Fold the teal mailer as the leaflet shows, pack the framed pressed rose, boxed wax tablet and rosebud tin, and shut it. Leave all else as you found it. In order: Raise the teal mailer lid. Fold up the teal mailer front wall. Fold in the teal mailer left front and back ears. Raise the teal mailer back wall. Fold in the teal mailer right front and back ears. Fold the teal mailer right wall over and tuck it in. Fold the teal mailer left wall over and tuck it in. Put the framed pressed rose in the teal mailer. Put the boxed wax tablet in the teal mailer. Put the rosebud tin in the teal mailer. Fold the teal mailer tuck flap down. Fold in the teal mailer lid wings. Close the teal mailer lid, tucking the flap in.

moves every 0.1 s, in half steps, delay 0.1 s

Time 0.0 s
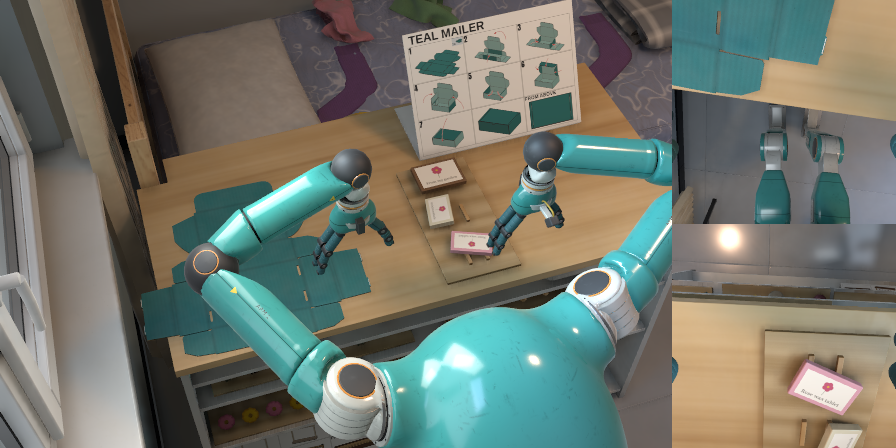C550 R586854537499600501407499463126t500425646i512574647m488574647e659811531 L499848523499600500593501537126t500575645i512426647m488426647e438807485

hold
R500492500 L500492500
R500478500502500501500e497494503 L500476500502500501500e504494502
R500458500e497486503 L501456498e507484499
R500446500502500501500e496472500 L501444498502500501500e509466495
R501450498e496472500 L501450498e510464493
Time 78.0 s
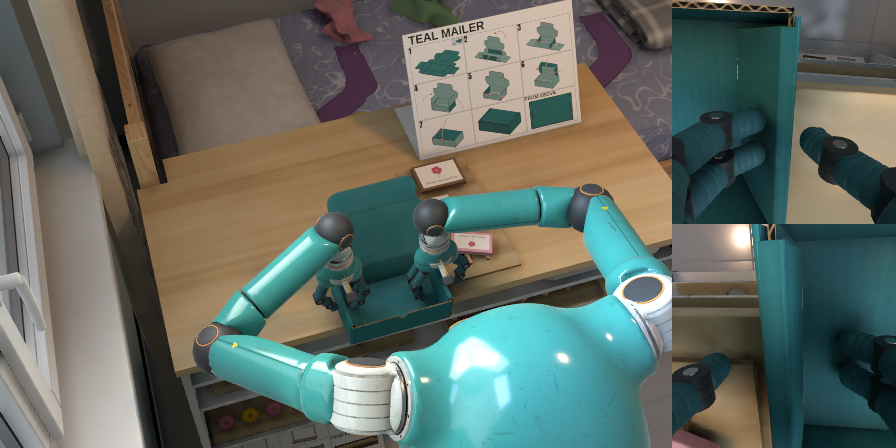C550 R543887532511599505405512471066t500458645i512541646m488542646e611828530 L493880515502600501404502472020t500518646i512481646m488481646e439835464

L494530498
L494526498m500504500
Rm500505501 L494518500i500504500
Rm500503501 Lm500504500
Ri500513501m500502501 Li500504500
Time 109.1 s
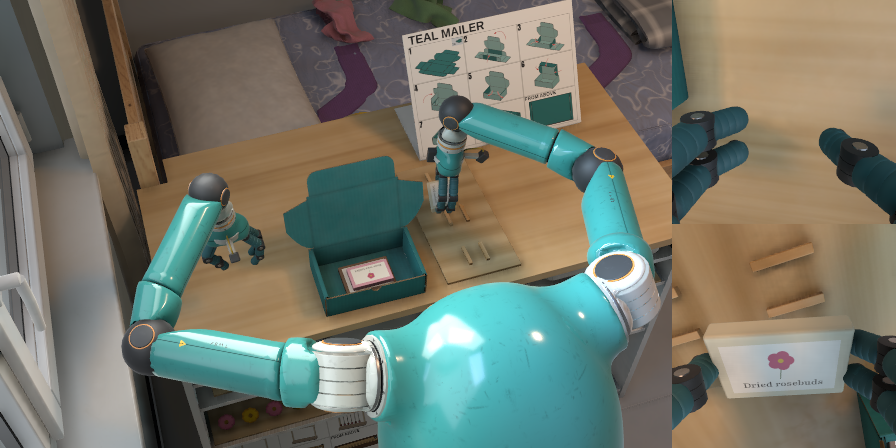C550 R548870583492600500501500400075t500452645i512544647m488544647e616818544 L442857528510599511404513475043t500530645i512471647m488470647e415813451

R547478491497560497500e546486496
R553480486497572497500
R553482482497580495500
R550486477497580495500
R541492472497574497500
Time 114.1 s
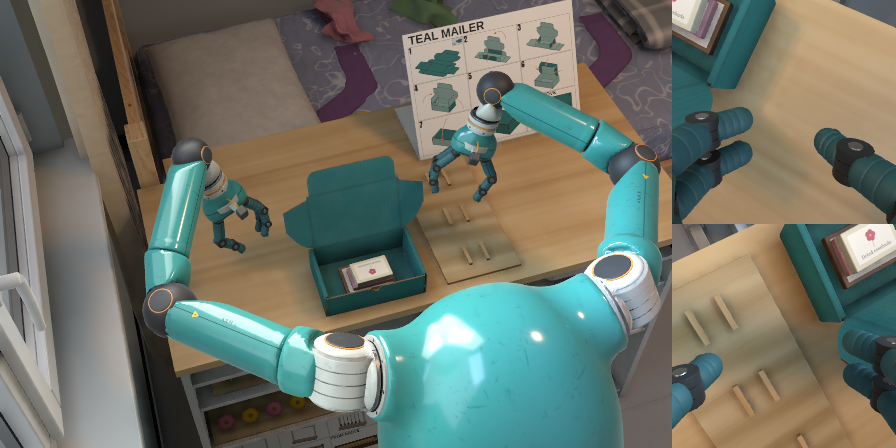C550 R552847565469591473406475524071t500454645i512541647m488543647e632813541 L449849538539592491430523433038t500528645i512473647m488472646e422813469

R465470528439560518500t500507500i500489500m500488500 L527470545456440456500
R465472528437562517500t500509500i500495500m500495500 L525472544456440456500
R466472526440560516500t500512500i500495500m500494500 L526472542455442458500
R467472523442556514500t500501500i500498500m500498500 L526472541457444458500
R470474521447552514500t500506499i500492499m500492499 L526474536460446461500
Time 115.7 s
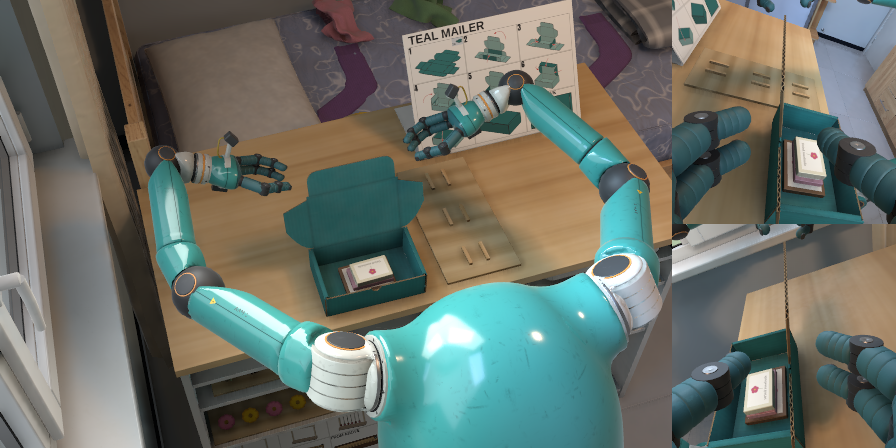C550 R533830578413535466475528593039t500471645i512527647m488528647e629825540 L464833560592537512523472407041t500529646i512472647m488472647e431819482

R461518491 L539520511496498501500
R454522487498500499500t500505500i500495500m500495500 L547524511t500494500i500506500m500506500
R456518485t500505500i500495500m500495500 L546518509t500494500i500506500m500506500
R461516485t500504500i500495500m500495500 L542516506t500494500i500506500m500506500
R468512487t500505500i500495500m500495500 L535512503t500494500i500506500m500506500
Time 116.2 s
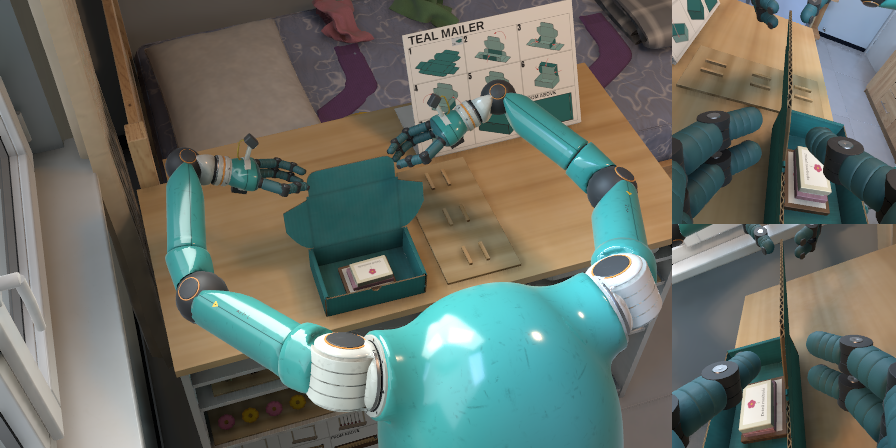C550 R523835575413534465475529592026t500478645i512521647m488521647e624827540 L474838562592537512524470408024t500521646i512480647m488480647e432823482

R476510490t500504500i500495500m500495500 L525510502t500494500i500506500m500506500
R484506492t500504500i500495500m500495500 L516508501t500494500i500506500m500506500
R491504495t500504500i500495500m500495500 L510504501t500494499i500507499m500506499
R494502498t500504500i500495500m500494500 L506502500502500501500t500494499i500507499m500506499
R497502495510502501500t500504500i500495500m500494500 L505502497512500502500t500495500i500506500m500506500
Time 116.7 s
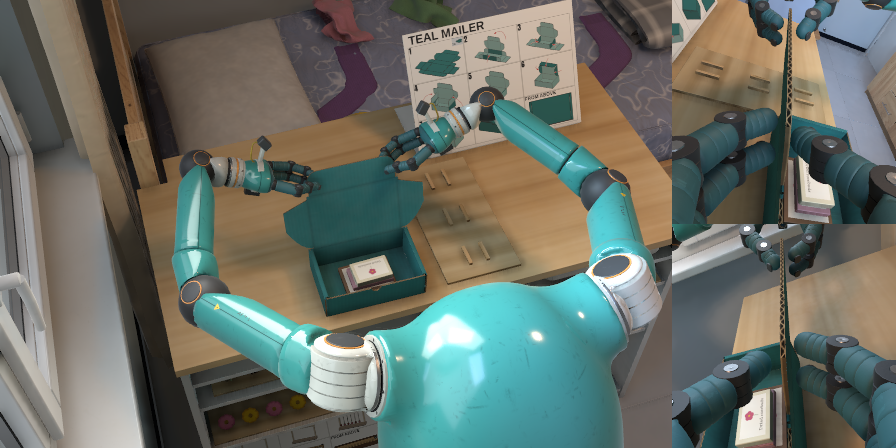C550 R518837573413535466475529592013t500484645i512514647m488514647e621829540 L480840562592537512524470408006t500512645i512489647m488488647e433825481

R501502490523502506500t500504500i500495500m500494500 L503502492523500506500t500496500i500505500m500505500
R506500483543500510500t500504500i500495500m500494500 L504500482540500511500t500501500i500501500m500505500
R508500475558500515500t500504501i500499500m500494500e553512482 L506498475558500515500t500495497i500505497m500503498e462520437
R508500469573500520500t500504500i500500499 L508502469574502518500t500485492i500511494m500509495e463528422
R510504465583500522500t500501499i500497499m500498499 L510504465583502522500t500477488i500518491m500514492
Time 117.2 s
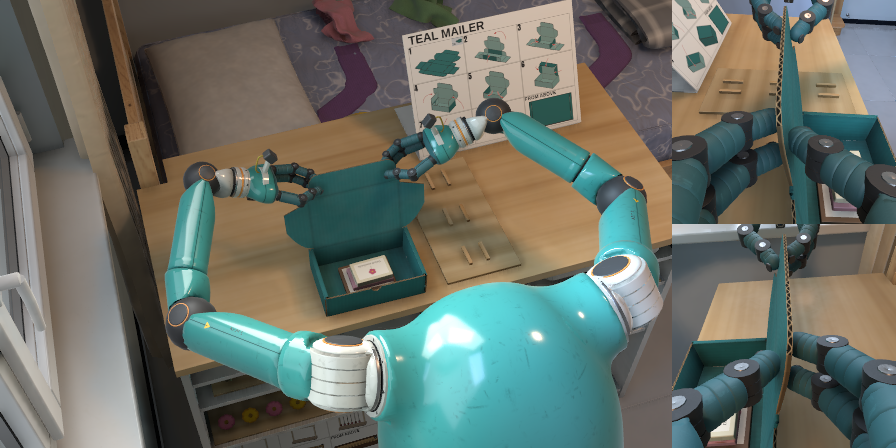C550 R519837569409536480475492597001t500490646i512510647m488506647e629831538 L481840558589538525525507403000t500510645i512491647m488495646e428829472

R510510465588500521500t500508495i500488495m500493496 L508510465589500524500t500477487i500521489m500514492
R509516467592500522500t500517491i500481492m500487493 L507516466593500525500i500522489m500513493
R508520469591498524500t500522488i500476489m500483491 L506524470593502525500t500479488i500523488
R507526473589498524500 L505528472591502524500
R505528479583500522500t500520489 L505530479585500524500i500523489m500514493e541584442
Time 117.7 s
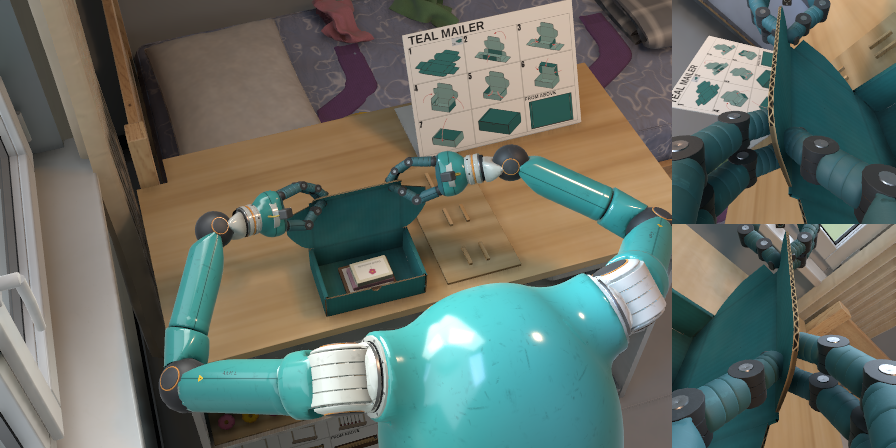C550 R521839560402521505486420558000t500492644i512509647m488505646e643842527 L484841550583523551514580442000t500507644i512490647m488495645e425844451

R504526482578500520500i500479490m500482491e494584435 L503530484577500522500e550580458
R503526486574500518500i500480490m500482490e469604422 L502528488575500521500i500521490m500517492e561580470
R501528490572500518500e439618406 L501530492571500520500e569576483
R500526494570500517500e419608401 L500530494570500519500e571568494
R499524496566500516500e425576422 L499528496566500518500e568554504
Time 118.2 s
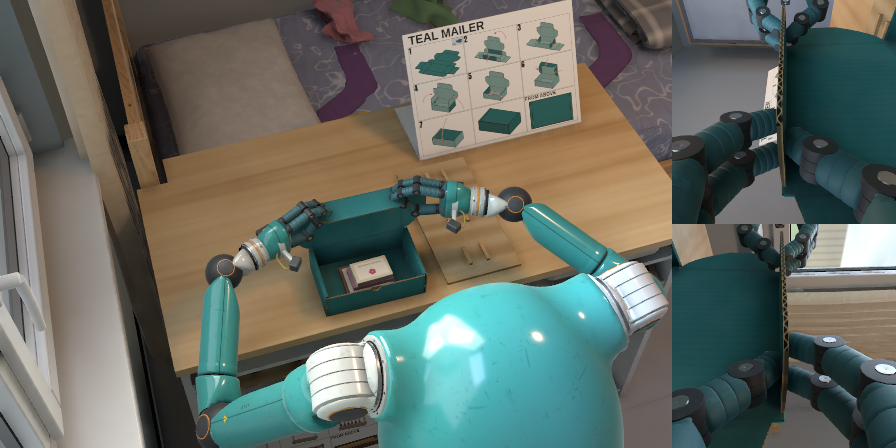C550 R522844557401495513504401491000t500492644i512507647m488505646e638867507 L485846546581498559497600509000t500507644i512491646m488493646e438865440

R501522498558500515500 L499526497558500515500e558540511
R500518500542500512500 L499522502544500513500
R499514502527500507500 L499516502529500508500
R499510502514498503500
hold
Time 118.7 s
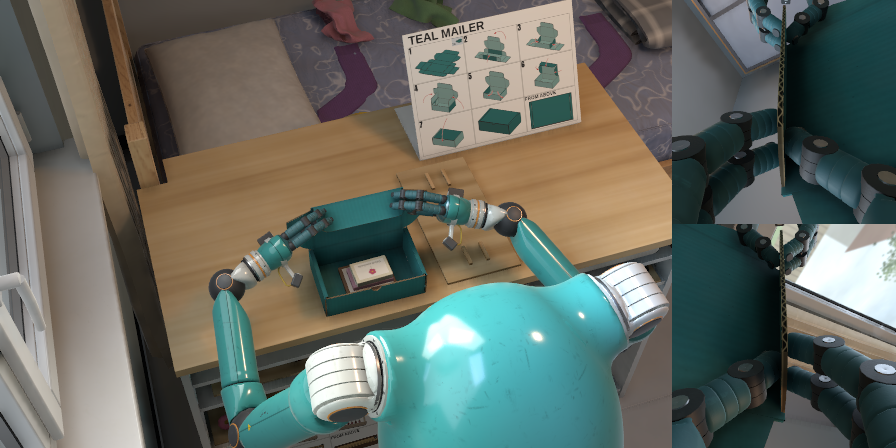C550 R523847556402480509513414451000t500492644i512507646m488505646e624879494 L485848545582481554487586549000t500507644i512492646m488493646e452874442

hold
R498494506467500491500t500518490i500483492m500483492e538480525 L498496506468502494500t500482490i500518491m500516492
R497482508436500483500t500508496i500492497m500492497e588438570 L497486508437502485500t500492496i500509497m500508497
R497478509426500482500t500499500i500501500m500501500e610394605 L497480509426500482500t500501500i500499500m500499500
R499480510428500482500t500499500i500502500m500502500e590380604 L496482511428500482500t500501500i500498500m500498500
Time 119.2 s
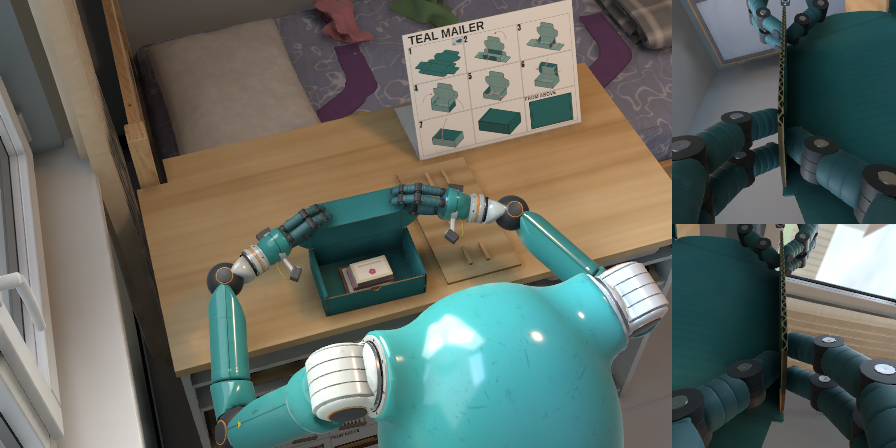C550 R522844557401490512507403477000t500491645i512507647m488505646e632874501 L485846546581492558493597523000t500508645i512491647m488494646e446871441

R503482511429500480500t500498500i500503500m500504500e562382586 L492484510430500483500t500502499i500497499m500497500
R513482513432500482500t500497500i500503500m500504500e542398563 L484482505434498484500t500503500i500497500m500496500
R535480510446500486500t500490500i500510499m500511500e542422531 L465480490446498486500t500510500i500492499m500490500
R563486502468500494500t500483500i500517499m500518500e552460490 L445484469469500492500t500518501i500483499m500482500
R570488498491498497500i500515500m500517500e548488470 L441488463491502497500t500516501i500486500m500485501
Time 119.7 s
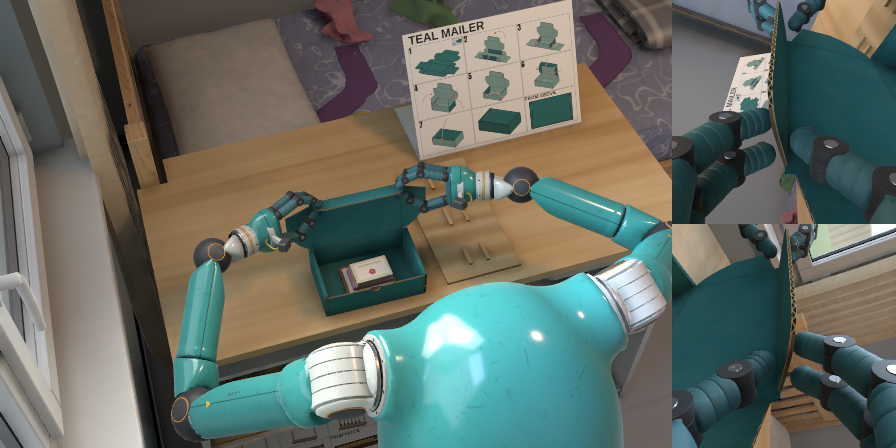C550 R527840560401512511492406532014t500483645i512515647m488514646e650846520 L479842546581514557507594467014t500515645i512484646m488485646e429854442

R552494501501494496500m500511500 L453494476501504503500i500491500
R531498508512488496500 L466498493509510510500
R520500515525480496500 L473500504518520516500t500502500m500498500
R517502518536472493500 L476500509528530524500
R514500522549462491500 L477500511538538532500
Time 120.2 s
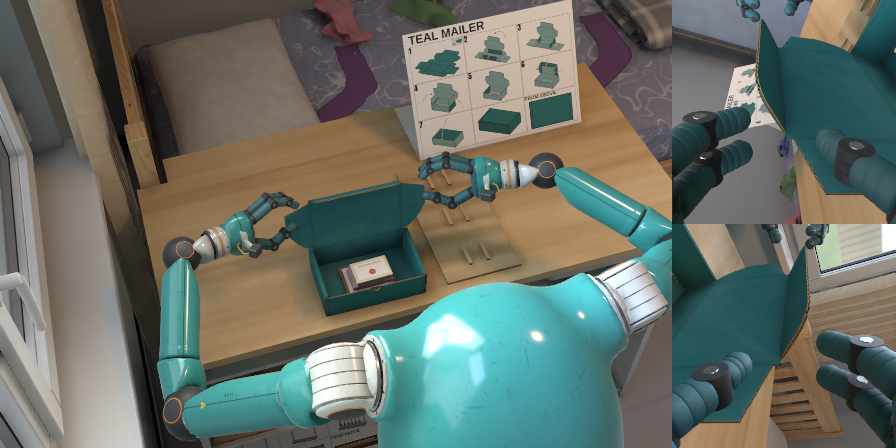C550 R538839561401515502486403520039t500472645i512528647m488528647e655846516 L468841542585517549496596474039t500529645i512472646m488473647e426851440

R513498525560454491500 L478500516546546539500
R510500527570446487500 L479502518554554546500
R510498527577440486500 L479500518561560552500
R506498525581436485500e440440566 L481498519564564555500
R505500523583438486500e444434559 L484498518563564553500
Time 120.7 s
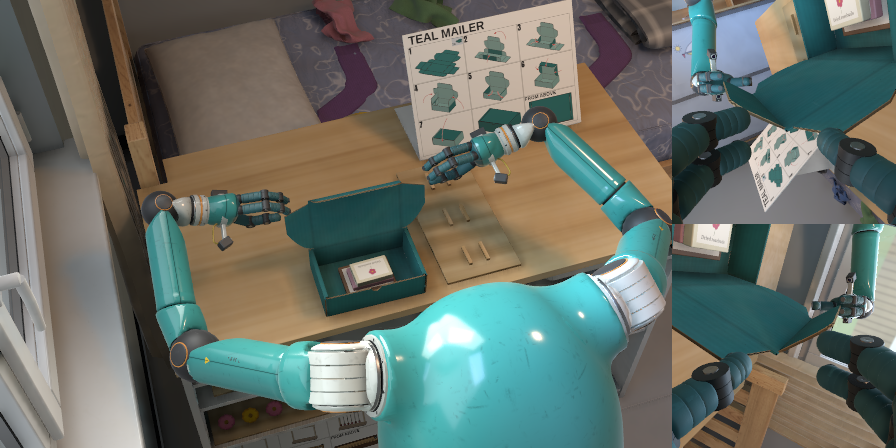C550 R542839567410534471482414452039t500472645i512528647m488528647e642843527 L462842546591537518459585533040t500529645i512472646m488472647e429841464

R506500521581440485500 L486498516561562550500e505420561
R504498518572444486500 L488498517556556546500e494420536
R502500518563450487500e467446529 L487500515551548542500e496438524
R501504515552460490500e479458518 L490502511541540535500e501466515
R502500513542468493500e487468513 L492500510533532526500
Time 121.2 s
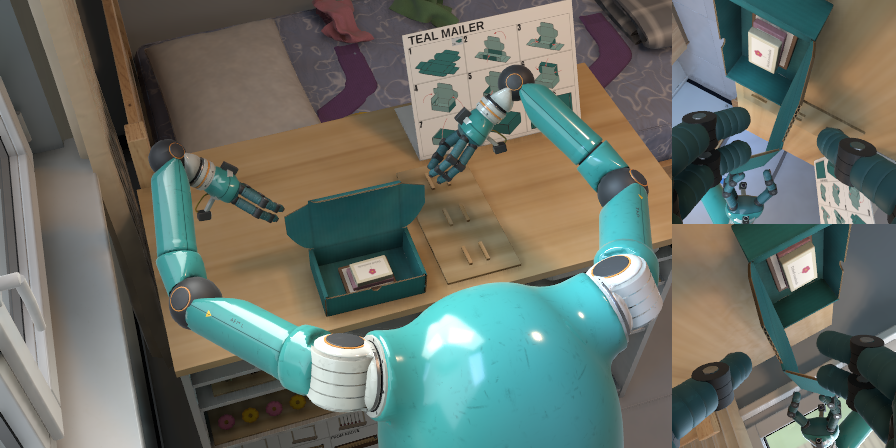C550 R543840572434566465513464407039t500472645i512528647m488528647e629827539 L458842550573568501465536587040t500529645i512472646m488472647e430822478

R496510505529478495500 L502510507521522518500
R485514499516490497500 L515514507513512511500
R481514494507496498500 L520514504
R489510496
L502502501500500500500
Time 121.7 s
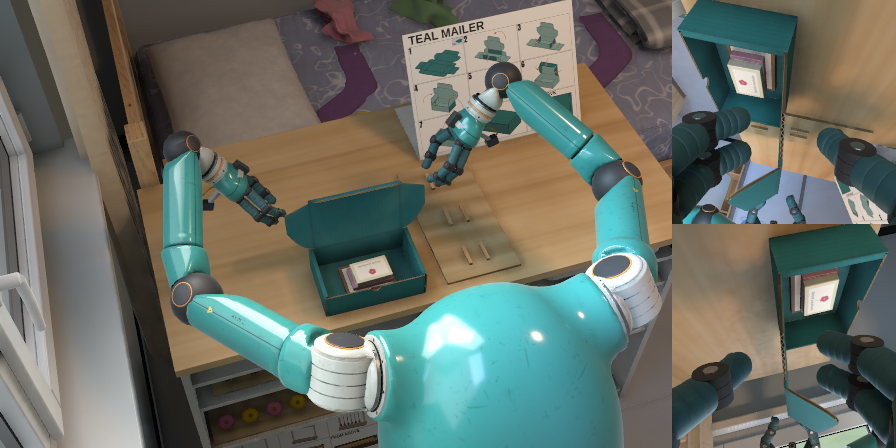C550 R541843573441575470525482405039t500472645i512528647m488528647e626824541 L460845551565576501475519595040t500529645i512472646m488472647e430821480

L500500500
hold
R497506497t500504501i500495500m500495500 L506506500t500495500i500504500m500505500
R487518494502500501500 L515518501502500501500
R482526492504502501500t500504500i500494500m500495500 L521526501t500495500i500504500m500505500
R480526489t500506500i500494500m500495500 L523528501502502501500t500495500i500504500m500505500
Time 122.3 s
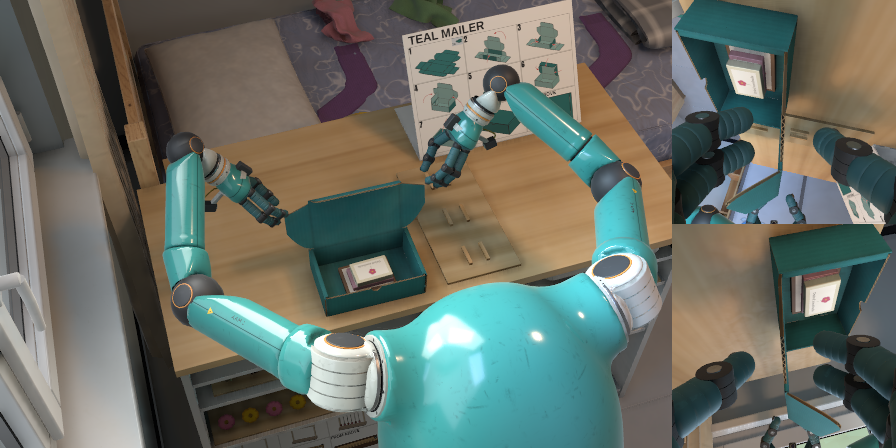C550 R539844572441575470525482405033t500474646i512525647m488525647e626825541 L461847552565576502475519595034t500526645i512474646m488475647e431823479

R480526489t500506500i500495500m500495500 L522524503t500495500i500504500m500505500
R482524492t500505500i500494500m500495500 L521524501500500500500t500495500i500504500m500505500
R485520493t500505500i500494500m500495500 L517520499t500495500i500504500m500505500
R487514494t500505500i500494500m500495500 L513516500t500495500i500504500m500505500
R492510497t500505500i500494500m500495500 L508510501t500495500i500504500m500505500
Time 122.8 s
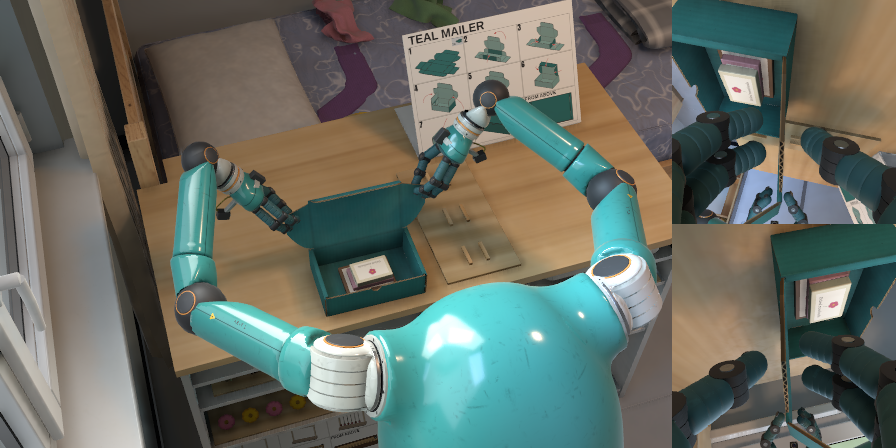C550 R534851570440575472524483404018t500482646i512516647m488518647e624829540 L467853552565576502476518595020t500518645i512480646m488482647e431827479

R496506499t500505500i500494500m500495500 L504506501t500495500i500504500m500505500
R499502496501504498500t500505500i500494500m500495500 L503502499502496501500t500495500i500504500m500505500
R501496490504512499500t500505500i500494500m500495500 L503496492503486503500t500495500i500504500m500505500
R503490484509526499500t500505500i500494500m500495500 L503490484506472506500t500495500i500504500m500505500
R504486476514544496500t500501500m500495500 L508486475509456510500t500495500i500504500m500506500
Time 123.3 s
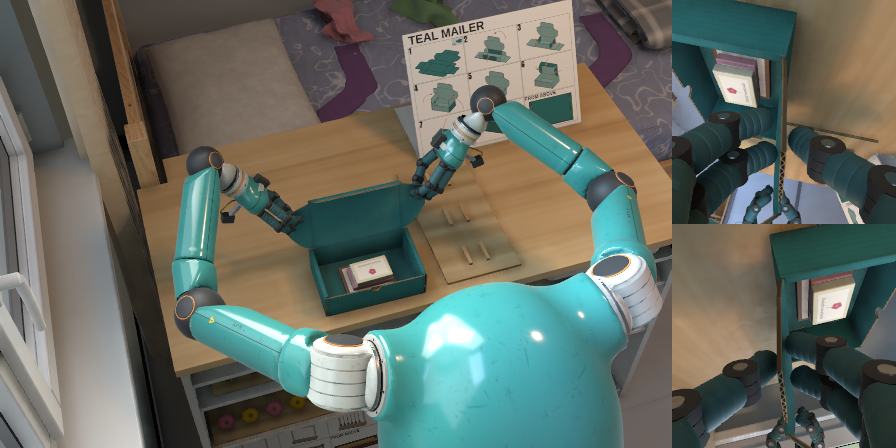C550 R533852569440576475520484403003t500489646i512508647m488511647e625830539 L468854551564577506472516594006t500511645i512486646m488489647e430829476

R502486469516560497500t500502499i500498499m500497500 L512486470513442511500t500501500i500504500m500501500
R499490466517568499500t500510495i500493496m500494497 L516490472516432510500t500500499i500504500
R493496470518572502500t500520490i500487493m500488494 L522496478516428508500i500504500
R487500477518576504500t500527485i500483491m500482491 L524500485520426504500t500498499i500505500
R481502481517576506500t500526485m500482491e454530504 L526502492520426503500i500505500
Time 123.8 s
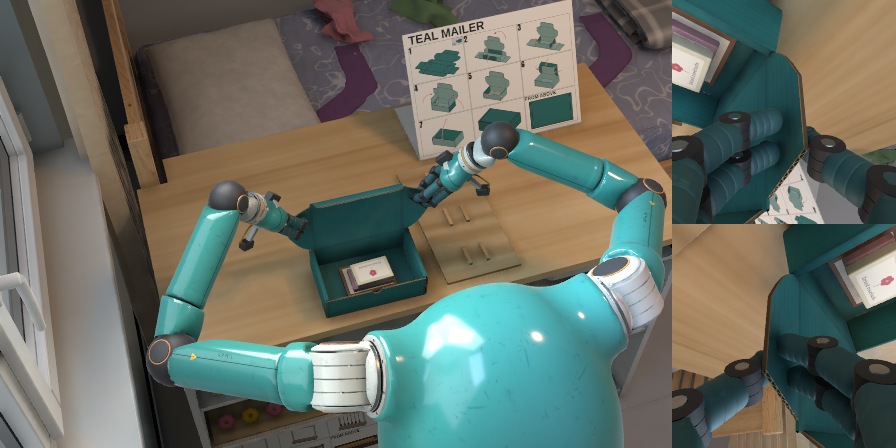C550 R534850562439577520467499406000t500490646i512503646m488508647e638831535 L471852546541579545426501567005t500513646i512491646m488490647e420831455

R477504488518576510500e424544506 L528506499522424499500t500489496i500504498m500508497
R473506493519574513500 L527508507522426497500t500480490i500509494m500515493
R473510499516570514500 L525512513521430494500t500473485i500514491m500520490e550572551
R471506505514566515500 L523506518519434494500t500476486i500513493e563572563
R472508509512558515500 L520508522517442493500t500477487
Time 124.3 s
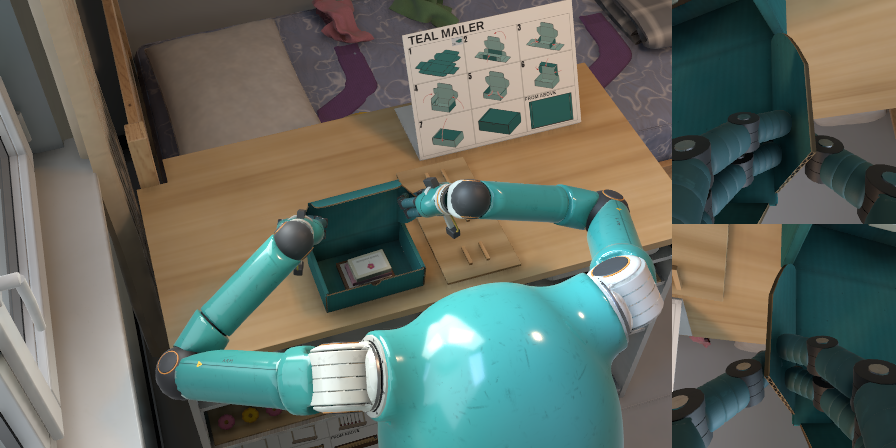C550 R529851561462566565415504447000t500490646i512503645m488507646e619840536 L476853546500566575400494506000t500510645i512497644m488492646e425841456

R476510509515546513500 L516510522519454494500
R485516508521528511500 L509516516523472499500t500478488
R492522506528514510500 L504522512530486504500
R494526504535504508500 L501526509534496507500
R496528505537500508500 L501530504535498510500
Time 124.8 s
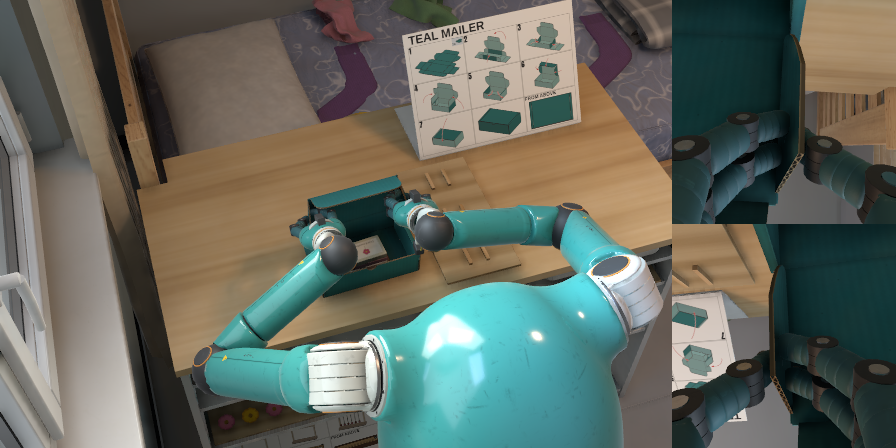C550 R525854564480550585402497479000t500491646i512503646m488506646e605846533 L479855551476549583404502471000t500509645i512496644m488493646e437854462

R499532504537500508500 L499534502536500512500
R500536500537500508500 L502538501537500510500
R500536494535500508500 L501542496533500509500
R501538492532500506500 L502548494528500510500
R500538494528500505500 L502546494525500508500
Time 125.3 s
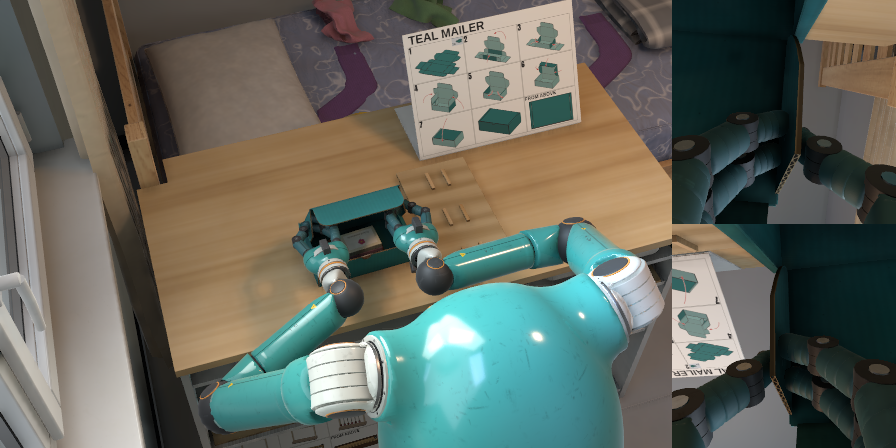C550 R525861564478518596402495479000t500491646i512504646m488506646e609853529 L479861551473518595404504472000t500509645i512496645m488493646e439863448

R501530496520500504500 L501540496517500506500i500516492
Re499502497 L500526500508500503500
Rm500486492
L497512503
hold
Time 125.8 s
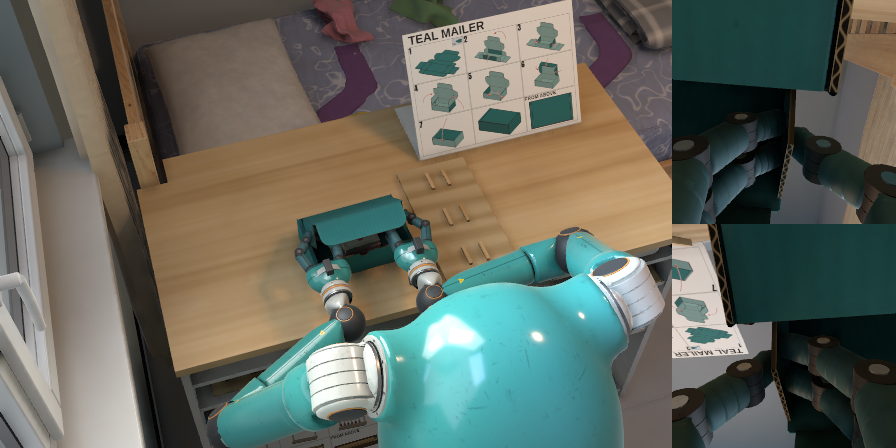C550 R525867563478503597403495478000t500491645i512504646m488506645e609856527 L480866550473502596404504473000t500508644i512495645m488494646e442868442

R501500504500498500500t500514493i500490495m500492496
R499500508501492498500t500501500i500499500m500499500
R500502506501490498500t500498500i500501500m500501500 Lt500480489i500517490m500517492
R503500497t500497500i500502500m500502500
R506498481t500497499i500503499m500503500
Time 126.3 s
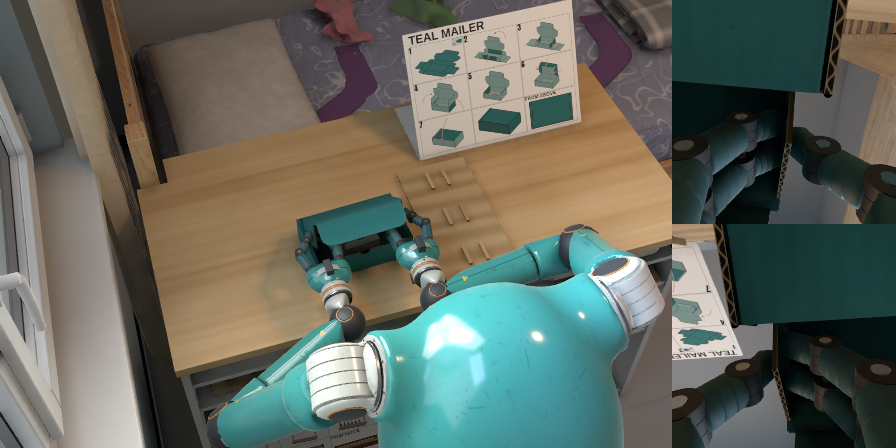C550 R525867564473503596404496474000t500489646i512506647m488507646e611855528 L480866550473502596404504473000t500508644i512495645m488493646e442868441

R510500463t500494499i500509499m500507500
R520500458499498497500t500486500i500517500m500516501
R543496466496494492500t500479500i500524500m500522501e539492503
R566492493489494490500t500475500i500527500m500525501e571470513
R586486533473496487500t500474500i500528500m500528500e599444520
